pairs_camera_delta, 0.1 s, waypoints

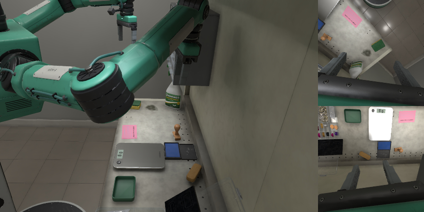R 69 -97 789, -12 83 55, -21 -56 80, 54. L -159 -324 1204, -5 88 47, -62 -39 68, 110. Camera 716, 4 -88 -47

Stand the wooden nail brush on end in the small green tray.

R: position x=+5 y=+52 z=+19 rotation rx=+3.3 ry=+17.3 rz=+14.8 | L: position x=+0 y=+0 z=+0 rotation rx=+0.0 ry=+0.0 rz=-0.1
